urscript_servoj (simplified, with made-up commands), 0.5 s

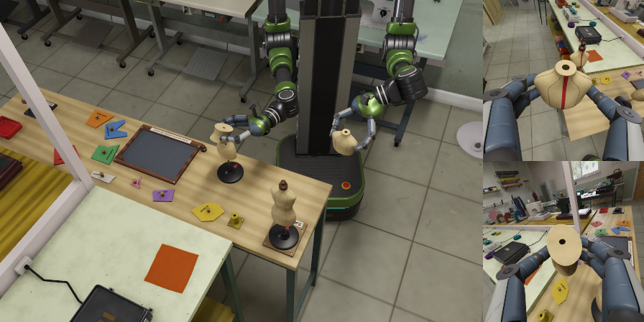R joints -5 3 94 98 47 2, 590 -393 310, 17 -97 -15, -98 -14 -16, 32, tips 0 -24 144, 12 25 146, -12 25 146. L joints -7 24 94 64 -91 51, 685 -21 375, 65 -56 -52, -65 -76 0, 67, tips 0 42 145, 12 -44 147, -12 -41 146. Torso joints 816. Base. Camera 1534 -205 1338, -62 -9 -78, -5 100 -8
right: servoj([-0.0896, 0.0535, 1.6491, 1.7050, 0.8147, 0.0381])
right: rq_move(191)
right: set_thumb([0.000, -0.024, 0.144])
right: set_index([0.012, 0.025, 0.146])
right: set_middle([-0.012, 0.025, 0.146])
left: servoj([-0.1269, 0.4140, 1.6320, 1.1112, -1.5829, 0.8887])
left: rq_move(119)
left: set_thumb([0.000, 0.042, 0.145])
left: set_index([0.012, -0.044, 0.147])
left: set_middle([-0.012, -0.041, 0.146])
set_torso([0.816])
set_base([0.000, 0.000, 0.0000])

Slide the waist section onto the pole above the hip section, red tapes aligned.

right: servoj([-0.0815, 0.2242, 1.6150, 1.8006, 1.2426, 0.0256])
right: rq_move(220)
right: set_thumb([0.000, 0.007, 0.129])
right: set_index([0.012, -0.003, 0.135])
right: set_middle([-0.012, -0.003, 0.135])
left: servoj([-0.1269, 0.4132, 1.6339, 1.1112, -1.5833, 0.8892])
left: rq_move(149)
left: set_thumb([0.000, 0.024, 0.142])
left: set_index([0.012, -0.028, 0.145])
left: set_middle([-0.012, -0.026, 0.144])
set_base([0.000, 0.000, 0.0003])
